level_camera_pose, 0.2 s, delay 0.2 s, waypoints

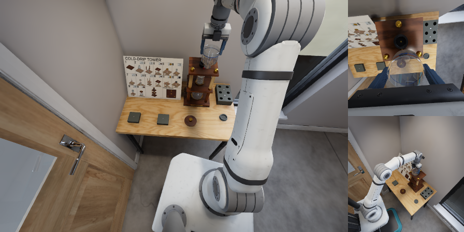R 188 409 627, 1 100 -1, 100 -1 -8, 84. Camera 844, 0 85 52, 100 0 0
R547602407501600499600499492084

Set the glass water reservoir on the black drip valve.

R545605422500600500600500492079
